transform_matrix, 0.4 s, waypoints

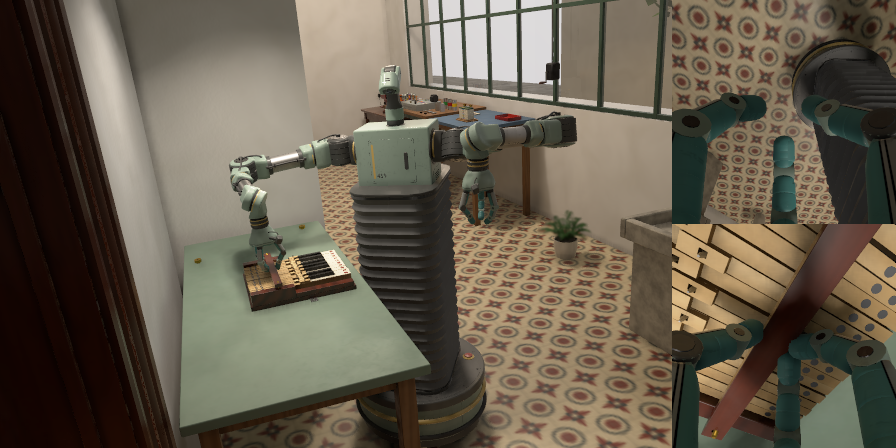R 469 -347 75, -2 5 -100, 58 -82 -5, 16, tips 0 -25 146, 7 9 141, -7 9 142. L 371 332 220, 0 0 -100, 52 -85 0, 32, tips 0 24 147, 20 -12 147, -21 -12 147. Base. Camera 1965 555 771, -87 -38 -31, -36 93 -12
right matrix: 0.817 0.576 -0.018 0.469 0.576 -0.816 0.046 -0.347 0.012 -0.048 -0.999 0.075; gripper: 0.016; thumb: 0.000 -0.025 0.146; index: 0.007 0.009 0.141; middle: -0.007 0.009 0.142
left matrix: 0.854 0.520 0.000 0.371 0.520 -0.854 0.001 0.332 0.000 -0.001 -1.000 0.220; gripper: 0.032; thumb: 0.000 0.024 0.147; index: 0.020 -0.012 0.147; middle: -0.021 -0.012 0.147
base: 0.000 0.000 0.000

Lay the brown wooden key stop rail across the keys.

right matrix: 0.818 0.576 -0.017 0.468 0.576 -0.816 0.046 -0.348 0.012 -0.047 -0.999 0.069; gripper: 0.000; thumb: 0.000 0.007 0.126; index: 0.006 -0.013 0.134; middle: -0.007 -0.013 0.134
left matrix: 0.854 0.519 0.000 0.371 0.519 -0.854 0.001 0.332 0.001 0.000 -1.000 0.220; gripper: 0.031; middle: -0.020 -0.012 0.147
